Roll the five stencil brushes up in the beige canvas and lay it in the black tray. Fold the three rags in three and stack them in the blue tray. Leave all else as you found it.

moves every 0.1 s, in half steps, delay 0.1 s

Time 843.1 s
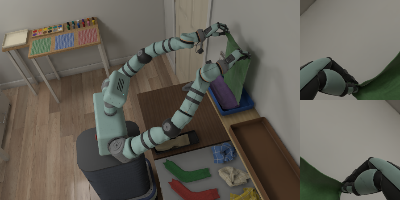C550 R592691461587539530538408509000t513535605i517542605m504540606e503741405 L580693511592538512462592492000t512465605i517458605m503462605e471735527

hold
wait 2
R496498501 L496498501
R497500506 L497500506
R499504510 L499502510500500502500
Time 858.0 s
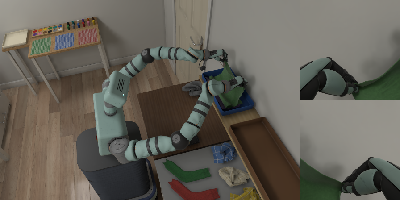C550 R599743464563574524573434517000t513535605i517542605m504540606e512758398 L588744514567574506427567484000t512465605i517458605m503462605e476746538

R512520504500500498500 L514524504500500498500
R506512501 L506512503
L498502500500500498500
hold
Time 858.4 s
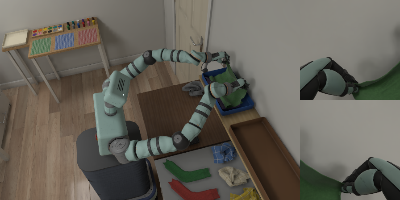C550 R602747465563574524572433517000t513535605i517542605m504540606e512760399 L590747515567574506428567484000t512465605i517458605m503462605e477748538

hold
hold
hold
R488506498499500508500 L488506496499500508500
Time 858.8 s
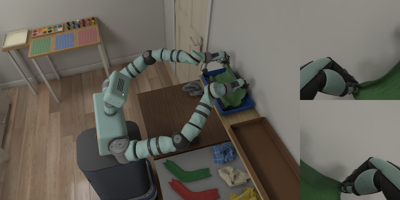C550 R602747465563574524572433516000t513535605i517542605m504540606e512760399 L590747514568573507428568484000t512465605i517458605m503462605e477748538

R480514495498500516500e498494498 L479516495496500516500
R477518493495500518500e498492498 L477518495495500520500
R477518495495500520500 L477516495497500520500
R477516495495500520500 L477516495495500520500
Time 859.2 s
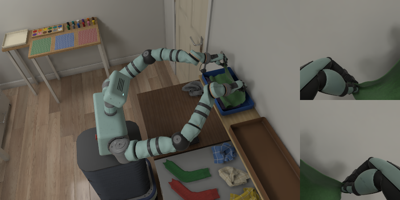C550 R598750464555581522579441518000t513535605i517542605m504540606e512759397 L587751513559581505421559482000t512465605i517458605m503462605e476747539

R479518495495500520500 L476518497495500520500
R478516497495500520500 L478516497495500520500
R478514497495500520500 L479514495495500520500
R477512495495500518500 L477514495495500518500
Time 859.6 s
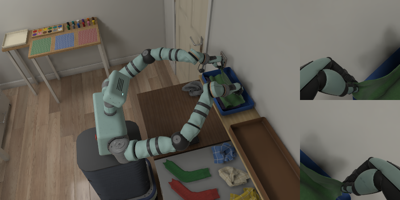C550 R594755463542589519587454520000t513535605i517542605m504540606e512758397 L582756512546589502413546480000t512465605i517458606m503462605e476747539

R477512495496500516500 L477512495498500516500
R477512495496500514500 L477512495498500514500
R477512495496500514500 L477512495498500514500
R479512495496500516500 L478510497496500514500
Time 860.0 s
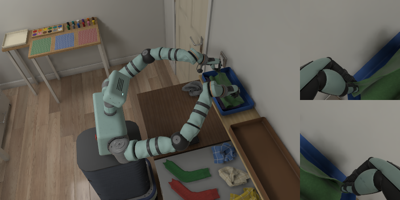C550 R589759462532593517591465521000t514535605i517542605m504540606e511758396 L577759511536593500409535480000t512465605i517458606m503461605e475746540

R479512495498500516500 L478510497496500514500
R476510497498500514500 L476510497498500516500
R477510495496500514500 L477510495498500516500
R479510495496498516500 L477508495496500514500
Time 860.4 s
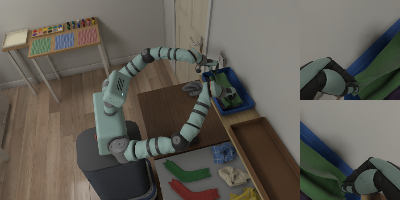C550 R584762461521597514595476521000t514535605i517542605m504540606e511757396 L573763510525597497405524479000t512465605i517458606m503461605e475746540

R479508495496498514500 L479506495496500514500
R484502498499500508500 L486502498
hold
hold
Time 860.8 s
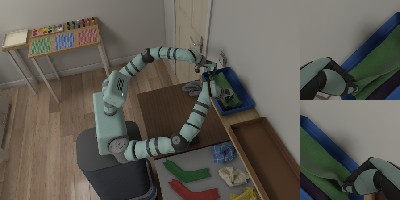C550 R581764460514598513596484522000t514535605i517542605m504540606e511757395 L569764509518598496404517479000t513465605i517457606m503461605e475746540

R498498500
hold
R494500499498500502500 L496500501500500502500
R492506499 L492506499
R490510499499500504500 L488512498499500504500
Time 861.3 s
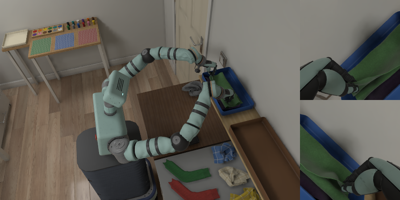C550 R581765460513598512596485522000t514535605i517542605m504540606e511757395 L569765509517598495404516479000t513465605i517457606m503461605e475746540

R488512498499500506500 L488512498499498506500
R490510499 L490510499
hold
hold
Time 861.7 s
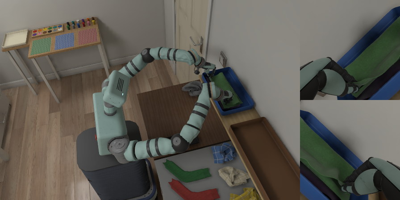C550 R579767459510599512597487522000t514535605i517542605m504540606e511758394 L567768509514599495403513478000t513465605i517457606m503461605e475746541

R496496499
hold
Rt501521491i500486494m500492496 Lt502479491i499515493m501506497
R496496499t500510496i500495498m499500498 Lt501490495i500506497m500498498
R496496499500500502500t499496499i501506500m499510500 Lt500504499i500494500m500489500
Rt499490499i501507499m499513500 L496496499498500502500t500510500i500489500m499488500
